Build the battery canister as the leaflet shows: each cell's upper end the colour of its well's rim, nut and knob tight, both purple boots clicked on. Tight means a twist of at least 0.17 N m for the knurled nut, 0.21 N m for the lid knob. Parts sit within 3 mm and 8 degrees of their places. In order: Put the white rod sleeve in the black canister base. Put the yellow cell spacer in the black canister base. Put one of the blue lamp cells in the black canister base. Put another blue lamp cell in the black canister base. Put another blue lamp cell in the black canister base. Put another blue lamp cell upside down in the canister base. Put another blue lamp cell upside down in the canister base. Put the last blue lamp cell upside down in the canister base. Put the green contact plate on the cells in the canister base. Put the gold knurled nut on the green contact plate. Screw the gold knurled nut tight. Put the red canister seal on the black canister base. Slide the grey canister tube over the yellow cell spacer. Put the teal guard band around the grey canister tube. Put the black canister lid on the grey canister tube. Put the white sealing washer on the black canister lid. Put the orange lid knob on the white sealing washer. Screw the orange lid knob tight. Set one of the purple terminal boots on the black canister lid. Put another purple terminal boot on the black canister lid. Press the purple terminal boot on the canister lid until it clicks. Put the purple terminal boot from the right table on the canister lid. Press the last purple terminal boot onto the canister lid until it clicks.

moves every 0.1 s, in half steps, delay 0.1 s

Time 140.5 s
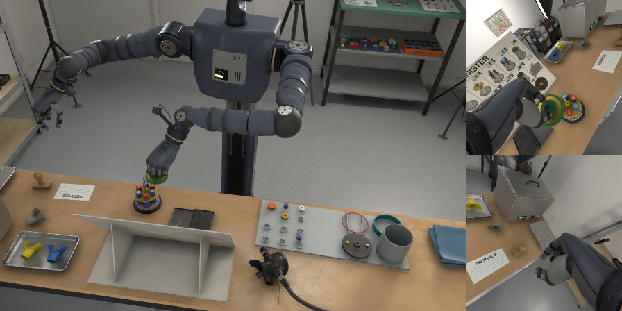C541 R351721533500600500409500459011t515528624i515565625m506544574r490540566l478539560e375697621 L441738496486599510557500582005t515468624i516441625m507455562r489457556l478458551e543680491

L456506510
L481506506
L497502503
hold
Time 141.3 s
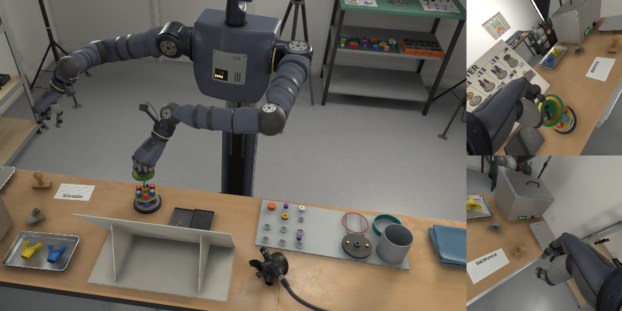C541 R350721533500600500409500458011t515528624i515565625m506544574r490540566l478539560e374697621 L432738498486598510558500582005t515468624i516441625m507455562r489457556l478458551e532680494

L502508496500500497500
L500508497
L499508499499500499500
L499508499497500497500
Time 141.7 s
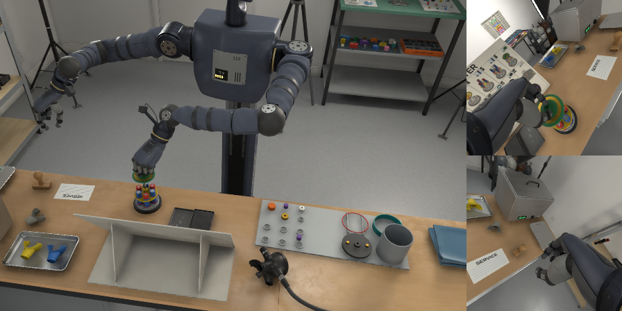C541 R351721533500600500409500458011t515528624i515565625m506544574r490540566l478539560e374697621 L432740498487599510558500582005t515468624i516441625m507455562r489457556l478458551e532681495

L499508499
L499508499
L501508499
L501508499
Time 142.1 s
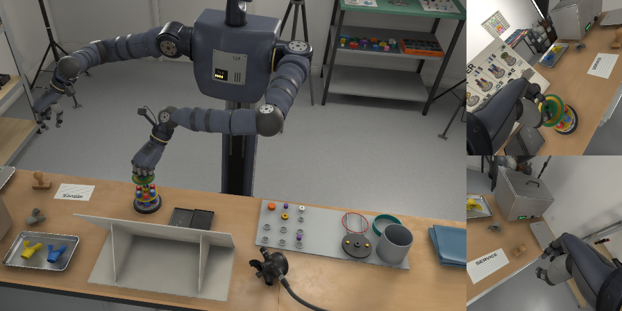C541 R351721533500600500409500458011t515528624i515565625m506544574r490540566l478539560e374697621 L432742497488599509558500582005t515468624i516442625m507455562r489457556l478458551e531682495

L500510500
hold
hold
L501500499
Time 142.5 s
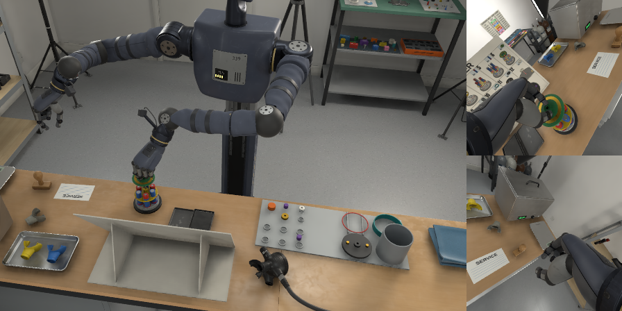C541 R351721534500600500409500458011t515528624i515565625m506544574r490540566l478539560e374697621 L432743498488599509558500582005t516468624i516442625m507455562r489457556l478458551e531683495

L501500499
L501504499
L500518500e503520503
L501534499e501542507
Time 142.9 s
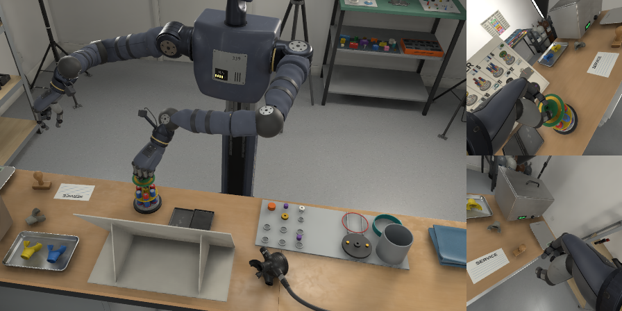C541 R351721534500600500409500458011t515528624i515565625m506544574r490540566l478539560e374697621 L432744498488599509558500582005t516468624i516442625m507455562r489457556l478458551e531683495

L501542499e502546509
L501544499e501544510
L500536500e501538510
L500526500t501487496i502512496e502530509
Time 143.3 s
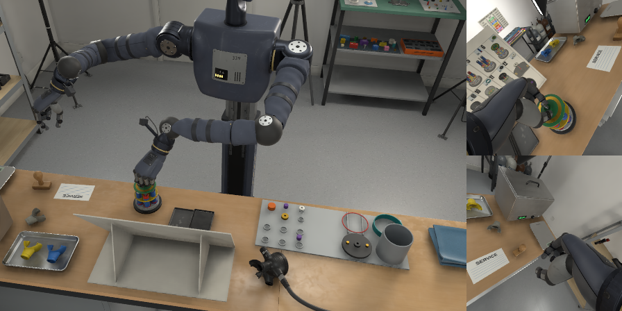C541 R351721534500600500409500458011t515528624i515565625m506544574r490540566l478539560e374697621 L432753498488599509558499582005t516468624i516442625m507455562r489457556l478458551e531692497

L501514499t500495499i501504499e501518504
L501504499t500501500i500499500
Lt500502500i500498500
Lt500503500i499497500
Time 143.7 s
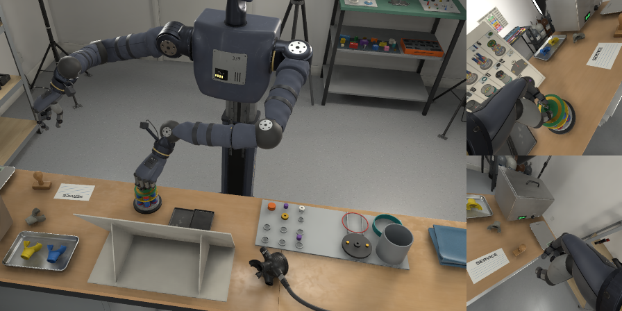C541 R351721534500600500409500458011t515528624i515565625m506544574r490540566l478539560e374697621 L432755497488599509558500582007t516470625i516440626m507455562r489457556l478458551e532697498

Lt500504500i499496500
Lt499506500i499493500m500501505r500500503l500502504
Lt499504500m500501504r500501504l500501503
Lm500501508r501502507l501502506
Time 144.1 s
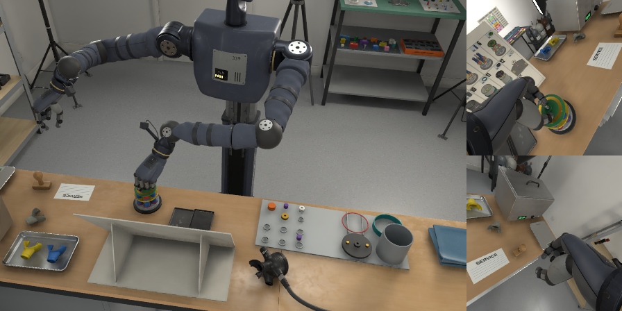C541 R351721533500600500409500458011t515528624i515565625m506544574r490540566l478539560e374697621 L432755497488599509558500582015t516475625i515435626m507456565r489458557l478459553e532696498

Lt500499500m500500504r500500504l501500503
Lt500498500r500499504l500500503
Lm499500502r500500502l500500502
Lr500500502
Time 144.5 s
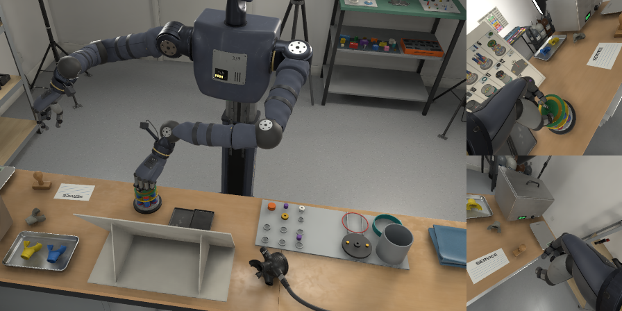C541 R351721533500600500409500458011t515528624i515565625m506544574r490540566l478539560e374697621 L432755497488599509558500582016t515475625i515432626m507456570r490458563l478460557e532696498

Lm500500502
Lm500500502r500501501l501500501
Lm500500502r500501501
Lm500500502
L500496500r500501501
L500482500m500499501
L500466500
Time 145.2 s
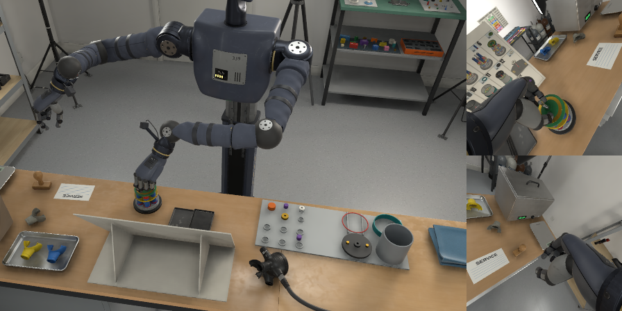C541 R351721533500600500409500458011t515528624i515565625m506544574r490540566l478539560e374697621 L432755497488599509558500582015t515474625i515432626m506457573r490460565l479460559e532696498

L501450499
L501442501
L500450500
L500466500
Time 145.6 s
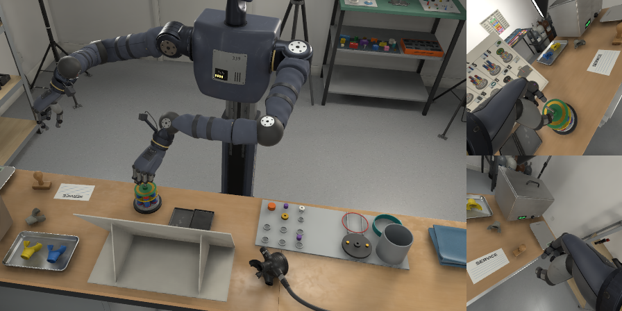C541 R351721533500600500409500458011t515528624i515565625m506544574r490540566l478539560e374697621 L432745497488599509558500582015t515474625i515432626m506456574r490460566l479460559e532692496

L500482500e500486497
Le499490499
hold
hold
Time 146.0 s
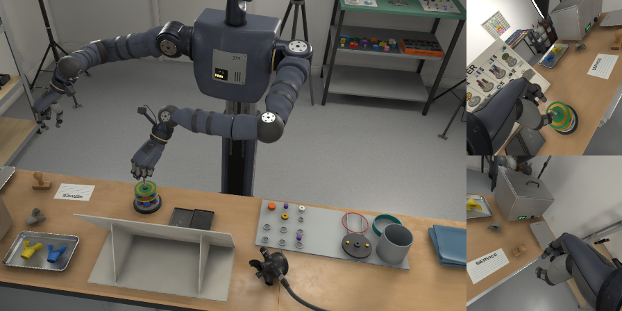C541 R351721533500600500409500458011t515528624i515565625m506544574r490540566l478539560e374697621 L432740497488599509558500582015t515474625i515432626m506456574r490460566l479460559e532689496

hold
Lt499504501i500495501m500500505
Lt499515502i500482502m499497521
Lt499528501i506471501m498475543
Lt500532498i506472498m497447545
